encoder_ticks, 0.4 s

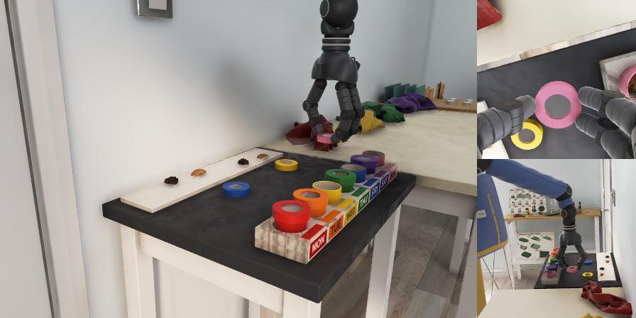R joints 118 26 -125 106 -62 17 -16, 753 -122 85, 1 0 -100, -100 -5 -1, 43, tips 0 -34 176, 15 32 178, -15 32 178. Torso joints 567. Camera 122 525 274, 81 -51 -28, -53 -85 1
3394,2346,622,3259,1342,2246,1862,43,0,-34,176,15,32,178,-15,32,178,567

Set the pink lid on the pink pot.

3421,2400,628,3394,1337,2212,1932,28,0,-24,174,15,25,176,-15,25,176,567
